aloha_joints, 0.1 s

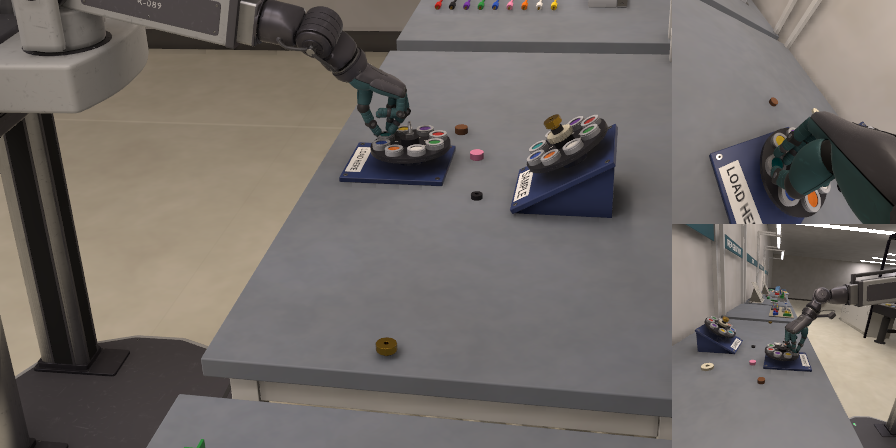R joints 4 78 12 26 -48 -46, 619 38 66, 1 0 -100, 87 49 1, 10, tips 15 34 122, 24 60 122, 6 58 121, -9 32 78, -18 32 70. Torso joints 709. Base. Camera 969 -1817 831, -21 87 -45, 98 20 -7
[0.065, 1.358, 0.012, 0.461, -0.843, -0.803, 0.11, 0.015, 0.034, 0.122, 0.024, 0.060, 0.122, 0.006, 0.058, 0.121, -0.009, 0.032, 0.078, -0.018, 0.032, 0.070, 0.709, 0.000, 0.000, 0.000]

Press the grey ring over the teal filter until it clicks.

[0.065, 1.343, 0.015, 0.461, -0.841, -0.806, 0.11, 0.015, 0.035, 0.122, 0.024, 0.060, 0.122, 0.006, 0.061, 0.123, -0.009, 0.032, 0.077, -0.017, 0.032, 0.071, 0.708, 0.000, 0.000, 0.000]
